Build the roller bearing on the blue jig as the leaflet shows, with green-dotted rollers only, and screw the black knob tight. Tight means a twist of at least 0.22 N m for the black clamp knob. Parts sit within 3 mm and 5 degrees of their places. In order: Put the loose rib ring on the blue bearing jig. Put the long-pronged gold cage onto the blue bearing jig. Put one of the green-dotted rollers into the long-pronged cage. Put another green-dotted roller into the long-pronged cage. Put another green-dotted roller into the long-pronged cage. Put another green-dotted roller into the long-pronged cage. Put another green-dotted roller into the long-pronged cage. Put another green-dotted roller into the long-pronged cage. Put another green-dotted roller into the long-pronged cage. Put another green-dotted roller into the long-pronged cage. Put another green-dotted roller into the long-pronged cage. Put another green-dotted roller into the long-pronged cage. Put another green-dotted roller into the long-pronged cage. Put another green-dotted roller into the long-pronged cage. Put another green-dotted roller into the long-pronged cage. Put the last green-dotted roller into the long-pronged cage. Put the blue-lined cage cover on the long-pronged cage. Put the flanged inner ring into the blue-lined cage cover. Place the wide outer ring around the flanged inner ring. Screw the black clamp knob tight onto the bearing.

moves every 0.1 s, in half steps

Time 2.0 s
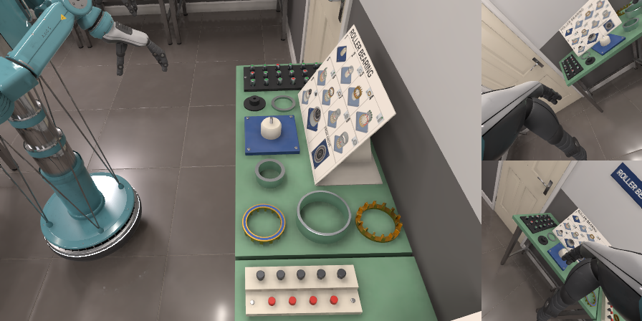C548 R428623453500600500598500521096t515488623i521606624m504606625e368595387 L390624537500600500402500479096t515512623i521394624m504394625e326629559

hold
B502499499
B508496498
B517493496
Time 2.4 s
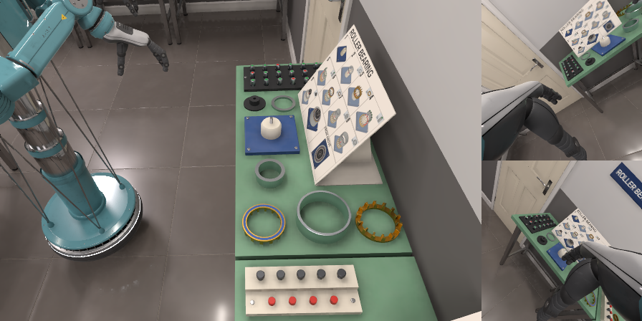C548 R429623452500600500598500520096t515488623i521606624m504606625e369595387 L392624536500600500402500480096t515512623i521394624m504394625e327629559

B525489493
B532486490
B539482489
B546480487
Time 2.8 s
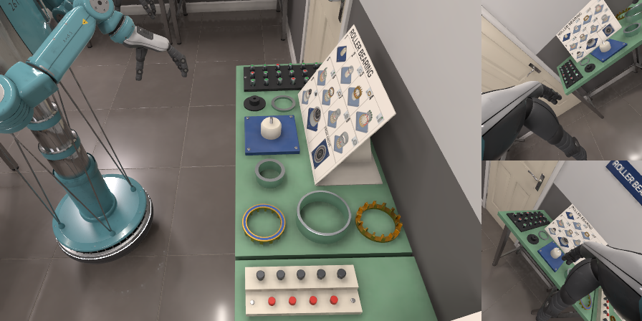C548 R445623445500600500598500517096t515488623i521606624m504606625e381595382 L410624530500600500402500483096t515512623i521394624m504394625e343629555

B551477485
B555475484
B558474484
B561473483
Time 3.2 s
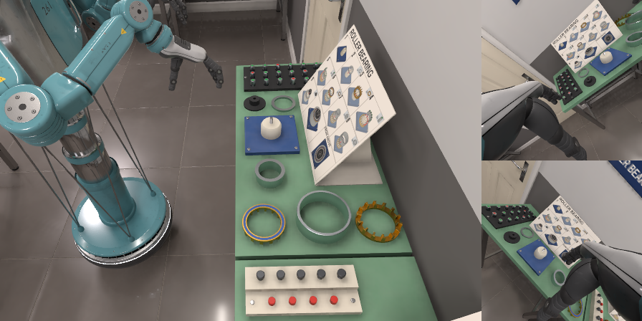C548 R469623432500600500599500512096t515488623i521606624m504606625e401595372 L439624518500600500401500487096t515512623i521394624m504394625e372629547

B563471482
B563471482
B562472482
B560473482
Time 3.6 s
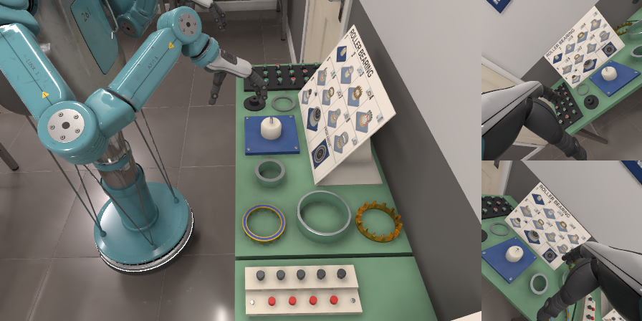C548 R495623415500600500600500507096t515488623i521606624m504606625e424595360 L470624504500600500400500493096t515512623i521394624m504394625e405629536

B557474483
B553476485
B549478486
B543481488
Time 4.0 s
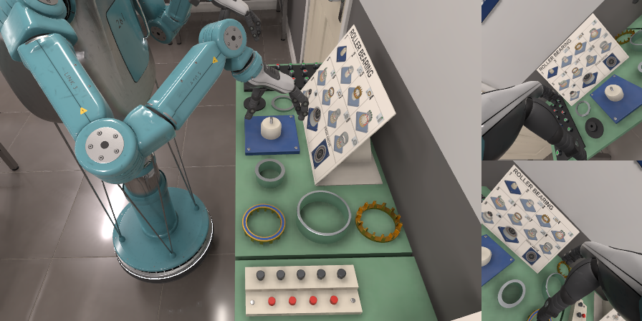C548 R516623401500600500600500502096t515488623i521606624m504606625e443595348 L495624490500600500400500498096t515512623i521394624m504394625e432629525

B536484490
B529487492
B522490493
B514494496
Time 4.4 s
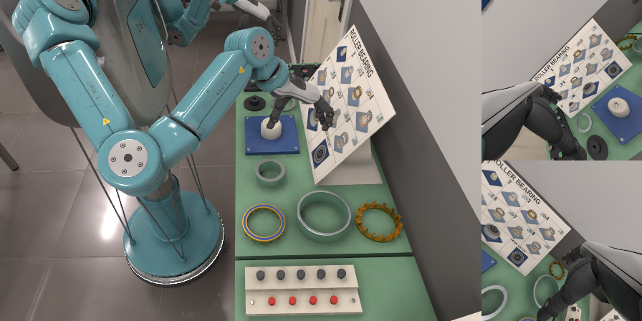C548 R527623393500600500600500500096t515488623i521606624m504606625e453595341 L507624483500600500400500500096t515512623i521394624m504394625e447629518

B506497498
hold
hold
hold
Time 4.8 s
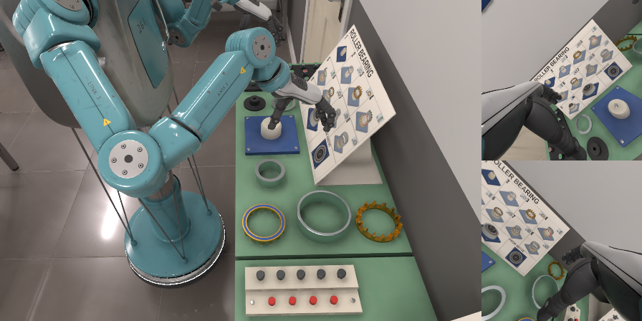C548 R527623392500600500600500500096t515488623i521606624m504606625e454595340 L507624482500600500400500500096t515512623i521394624m504394625e449629517

hold
hold
R500508500e500514503 L500508500e498508494
R500522500e500534506 L500522500e495524488
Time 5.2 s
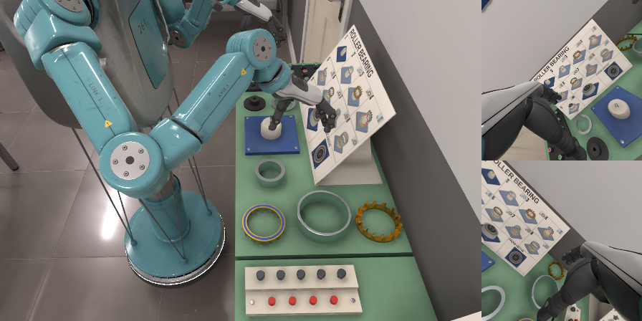C548 R527624392500600500600500500096t515488623i521606624m504606625e454595341 L508625482500600500400500500096t515512623i521394624m504394625e449629517

R500538500e501552507 L500538500e495540486
R500548500e499562508 L500548500e491550487
R500556500e498564507 L500554500e487552485
R500554500e500560506 L500552500e487552482
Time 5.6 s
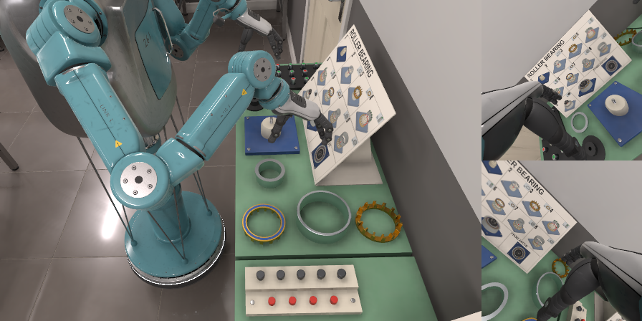C548 R527635392500600500600500500096t515488623i521606624m504606625e454608342 L508636482500600500400500500096t515512623i521394624m504394625e447639514

R500546500e502556506 L500546500e493550483
R500544500e504554504 L501544499500500500500e495548483
R501542501e504552504 L500544500e495548483
R500544500e504554504 L500544500e495548483
